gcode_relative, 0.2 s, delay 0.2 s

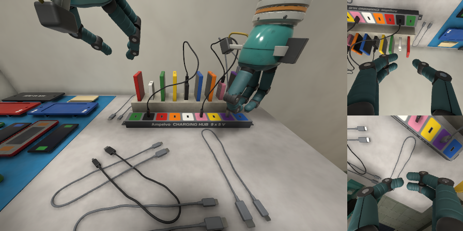R 417 -142 130, 0 4 -100, 59 -81 -3, 5, tips 0 -11 129, 12 11 131, -12 10 131. L 474 114 245, 71 0 -70, -1 100 0, 31, tips 0 24 145, 12 -23 147, -12 -24 147. Base. Head 0 33. Camera 197 0 260, 84 0 -54, 0 -100 0

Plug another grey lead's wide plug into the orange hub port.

T1 G91 G1 X-0.4 Y0.4 Z-35.9 A-0.3 B0.5 C-10.9 S4.5
T2 G91 G1 X0.0 Y0.0 Z0.0 A0.0 B0.0 C0.0 S31.3
